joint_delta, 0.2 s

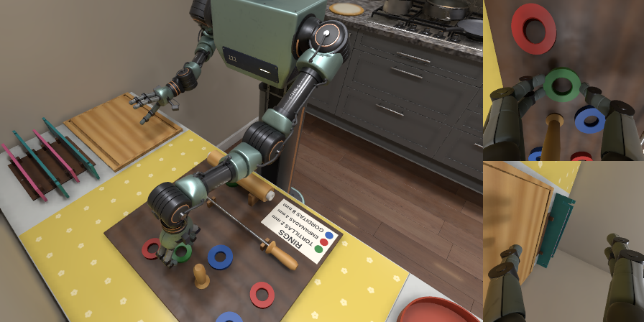R joints -52 33 140 -56 -32 57, 392 -322 126, 97 -13 -22, 26 39 89, 126, tips 0 -75 146, 12 74 147, -12 74 147. L joints 48 -4 55 2 -102 2, 643 179 43, 0 -8 -100, -100 3 0, 50, tips 0 33 145, 12 -34 147, -12 -34 147. Torso joints 733. Base. Camera 814 541 767, -53 -45 -72, -64 77 -1

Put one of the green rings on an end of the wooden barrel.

R500499500500501499500i500500500m500500500 L441550616633444507485t500482496i500515497m500516497
